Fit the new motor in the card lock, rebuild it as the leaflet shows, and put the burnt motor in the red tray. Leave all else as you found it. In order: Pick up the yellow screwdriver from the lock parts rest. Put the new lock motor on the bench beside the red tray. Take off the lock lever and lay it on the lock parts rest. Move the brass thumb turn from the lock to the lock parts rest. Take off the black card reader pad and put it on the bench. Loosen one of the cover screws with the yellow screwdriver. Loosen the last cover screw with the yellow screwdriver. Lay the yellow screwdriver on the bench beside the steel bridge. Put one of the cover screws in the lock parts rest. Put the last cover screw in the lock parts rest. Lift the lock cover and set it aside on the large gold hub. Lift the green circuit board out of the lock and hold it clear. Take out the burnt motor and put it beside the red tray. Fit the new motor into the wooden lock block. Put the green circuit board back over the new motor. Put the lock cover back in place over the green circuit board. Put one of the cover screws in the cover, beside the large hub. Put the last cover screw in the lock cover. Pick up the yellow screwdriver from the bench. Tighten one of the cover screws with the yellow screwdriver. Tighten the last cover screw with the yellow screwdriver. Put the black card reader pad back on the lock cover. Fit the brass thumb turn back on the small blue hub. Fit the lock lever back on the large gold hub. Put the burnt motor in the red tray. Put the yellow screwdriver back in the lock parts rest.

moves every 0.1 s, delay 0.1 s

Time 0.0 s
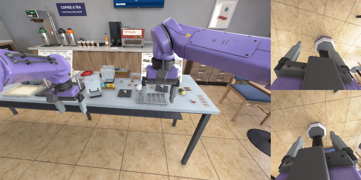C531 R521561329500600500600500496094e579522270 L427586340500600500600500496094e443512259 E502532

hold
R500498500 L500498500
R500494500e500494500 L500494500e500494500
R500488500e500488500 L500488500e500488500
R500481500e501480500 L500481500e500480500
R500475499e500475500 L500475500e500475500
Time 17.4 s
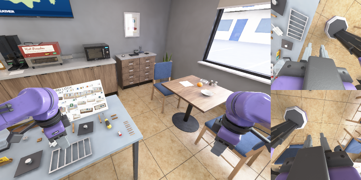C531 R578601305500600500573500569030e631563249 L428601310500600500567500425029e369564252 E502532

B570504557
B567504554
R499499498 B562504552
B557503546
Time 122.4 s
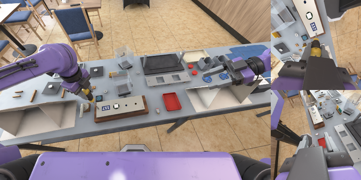C557 R576588319418558500500500600056e635570237 L444605311501600500445500417032e373560266 E500557

L501499499501575500500e500510503
L500499499501576500500
L500500498500576500500
L499500499500576500500
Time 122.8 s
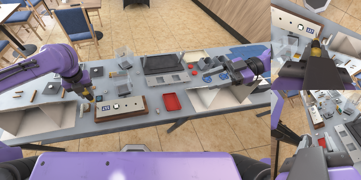C557 R576589319418558499500500600056e635570237 L444606311501600500401501485032e373564267 E500557

L500500499500575500500e500509502
L500500500501575500500
L500500499501575500500
L499500499501575500500e501510502
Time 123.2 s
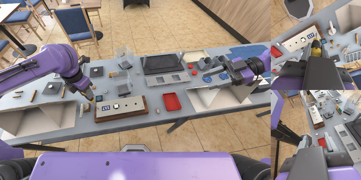C557 R576589319418558499500500600056e635570237 L444605310500600500423500564032e374566268 E500557

L499499499500576500500
L499500500500576500500
L499500500500572500500e502511502
L499500500500552500500
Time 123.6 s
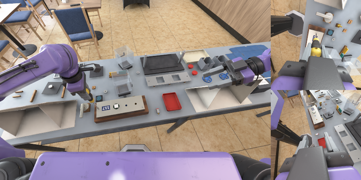C557 R576589319418558499500500600056e635570237 L444605310500600500485500599032e374568268 E500557

L500499500500529500500
hold
L500500500
L500500500500501500500
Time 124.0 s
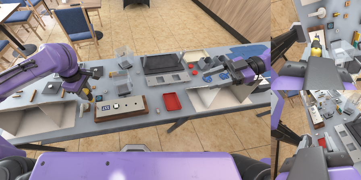C557 R576588319418558499500500600056e635570237 L444605310500600500521500598032e374570269 E500557

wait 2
L500501499
L501503499501500501500
L501507499
L501510499501496501500
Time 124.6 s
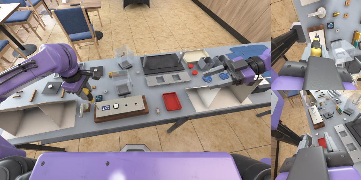C557 R576588319418558499500500600056e635570237 L444605310500600501521500598032e374570269 E500557

L500508500500476500500
L500505500500454500500
L500504501500436500500e499493500
L500504501500428500500e500494500
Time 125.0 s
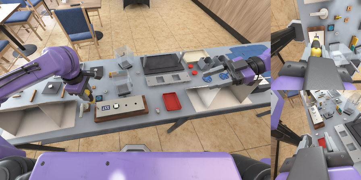C557 R576588319418557500500500600056e634570237 L444607310499600501501499600032e374570269 E500557

L500504502500425500500
L500504502500424500500
L500504501500424500500
L500504501500424500500e498494498
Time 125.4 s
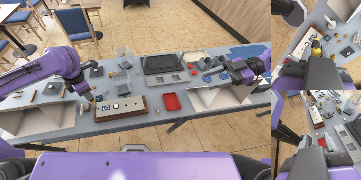C557 R576589319418557500500500600056e634570237 L444607311499600500429499570032e374567269 E500557

L499504501500424499500
L499504502500424499500
L499504502500424499500
L499504502500423499500
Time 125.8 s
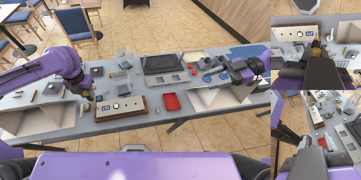C557 R576589319418557500500500600056e634570237 L444607311499600500400499494032e374565268 E500557

L499504501500423499500e499494496
L499504501500423499500e499495496
L499504501500424499500e499495496
L499504501500424499500e499494496
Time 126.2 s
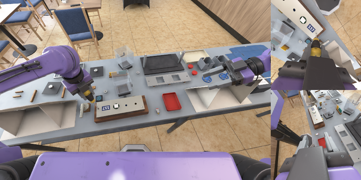C557 R576589319418557500500500600056e634570237 L444607311500600500446500416032e373561267 E500557

L498504500500424499500e498496495
L498504500500424499500e498497495
L499504500500424499500
L499504500500424499500
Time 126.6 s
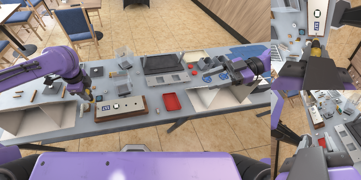C557 R576589319418557500500500600056e634570237 L444608311501600500526500404032e373560266 E500557

L499504500500424499500
L499503500500423499500
L500503500500423499500e500494497
L500503500500423500500
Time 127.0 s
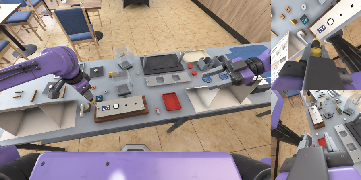C557 R576589319418557500500500600056e634570237 L443607311501600501589500455032e373556265 E500557

L500503499500424500500
L500503499500424500500e500494498
L500503499501424500500
L500503500500425500500
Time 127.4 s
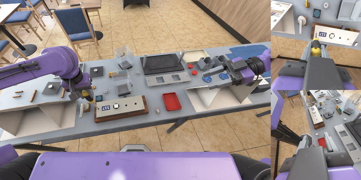C557 R576589319418557500500500600056e634570237 L444607310500600501596500527032e373554264 E500557

L500503500500428500500e502494501
L500503500500431500500
L500503500500446500500e502488498
L500503500500467500500
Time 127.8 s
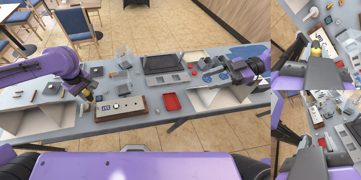C557 R576589319418557500500500600056e634570237 L444607310499600501540500592032e374551264 E500557

hold
L499503500500494500500
L499503500500498500500
hold
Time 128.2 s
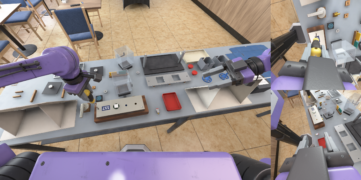C557 R576589319418557500500500600056e634570237 L444607310499600501520499598032e374549264 E500557

hold
L500499500
L500494500
L500489500
L500486500500501500500
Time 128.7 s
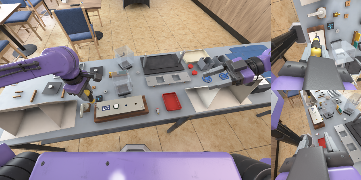C557 R576589319418558499500500600056e635570237 L444606310499600501520499598032e375548263 E500557

L503489500500508500500
L506494500500517500500
L511498501500530500500
L516500502500543500500
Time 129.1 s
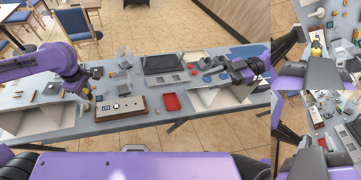C557 R576589319418558500500500600056e635570237 L445603310499600501531499595032e376547264 E500557

L520499502500555500500
L523499501500563500500
L525499501500567500500e512502522
L525500501500569500500e512505523
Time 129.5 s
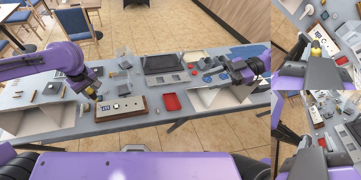C557 R576589319418558499500500600056e635570237 L451603311499600501579500561032e379545270 E500557

L525500501500570500500e513507524
L525500502500570500500e514507524
L525500501500570500500e516508524
L526500501500570500500e516510524
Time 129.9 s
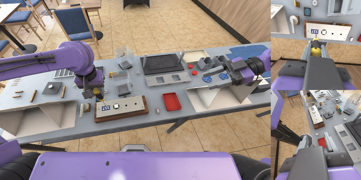C557 R576589319418558499500500600056e635570237 L460603311500600501599500489032e383548278 E500557

L526499501500570500500e515511523
L526499501500570500500e517513524
L525499501500570500500e518513523
L525500501500570500500e519515523
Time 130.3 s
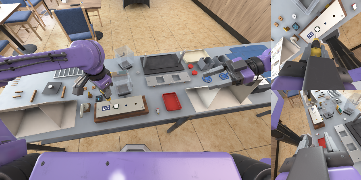C557 R576589319418558500500500600056e635570237 L468603312500600501563500422032e389551286 E500557

L525500501500570500500e521517523
L525500501500570500500e521518522
L525499501500570500500e523521522
L525499501500570500500e524521521
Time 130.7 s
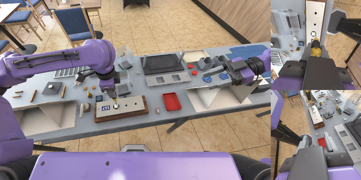C557 R576589319418558499500500600056e635570237 L475603312500600500499500400032e394555291 E500557

L525499501500570500500e525522520
L525500501500570500500e527523519
L525500501500570500500e526524517
Re500500499 L525500501500570500500e529526516
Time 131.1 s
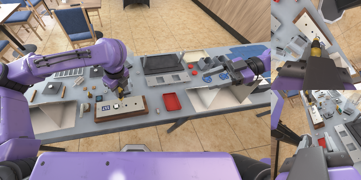C557 R576589319418558499500500600056e635570237 L484603312500600499423499437032e404564299 E500557

L525500501500570500500e531527515
Re500497499 L525499501500570500500e532527514
L525500501500570499500e532523511
L525499502500570499500e530515509
